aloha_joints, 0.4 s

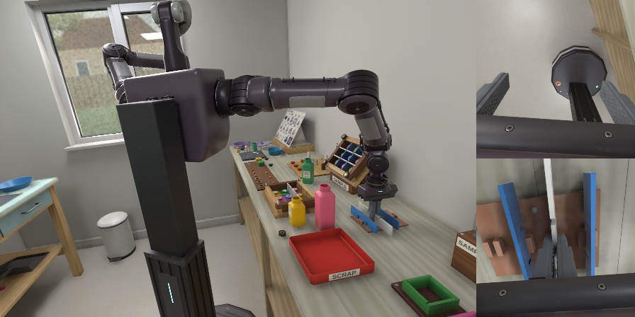R joints 64 89 -105 79 -50 7 52, 301 -606 36, 0 0 -100, -50 86 0, 3. L joints -27 138 40 111 -75 40 144, 443 255 406, 0 0 -100, 0 -100 0, 110. Torso joints 866. Base. Camera -612 -507 552, 86 42 -30, 40 -91 -10
[-0.468, 2.412, 0.704, 1.931, -1.313, 0.690, 2.512, 1.00, 1.113, 1.555, -1.824, 1.373, -0.867, 0.121, 0.909, 0.03, 0.866, 0.000, 0.000, 0.000]

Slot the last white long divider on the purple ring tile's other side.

[-0.469, 2.412, 0.703, 1.930, -1.313, 0.690, 2.511, 1.00, 1.197, 1.640, -1.698, 1.510, -1.071, 0.054, 0.927, 0.00, 0.866, 0.000, 0.000, 0.000]
